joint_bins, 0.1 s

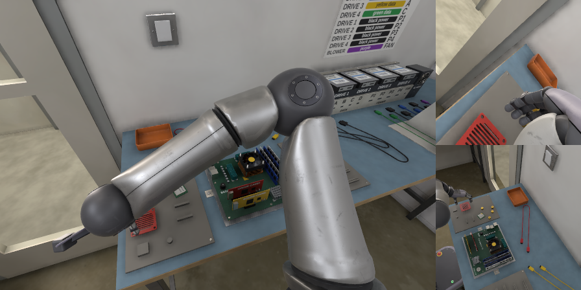R joints 133 24 63 126 82 73 -69, 420 9 52, 0 0 -100, 98 -19 0, 69, tips 13 -1 105, 18 79 105, 3 80 105, -10 80 102. Torso joints 653. Base. Head -30 42. Camera 123 -43 477, 64 -37 -67, -50 -87 0

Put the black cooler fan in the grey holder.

132 142 125 135 127 128 120 220 128 128 128 128 128 128 128 128 128 128 128 128 128 128 128 128 128 128
